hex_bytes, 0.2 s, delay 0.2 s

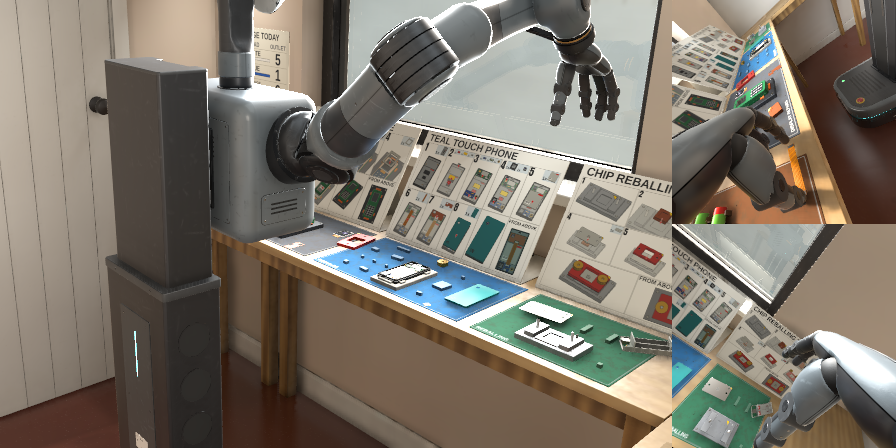R 421 230 1315, 0 100 1, 75 -1 66, 96, tips 17 -13 122, 29 106 123, 6 107 125, -18 107 121. L -302 647 2038, 0 100 1, -82 -1 58, 41, tips 17 -7 124, 27 -86 125, 6 -44 75, -13 -40 67. Base. Camera 667, 1 32 95, 100 -3 0

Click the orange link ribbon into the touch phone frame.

800800800800800800000800800800800800800800800800800800800801803812800800800920800800800800800800800800800800800800800800800
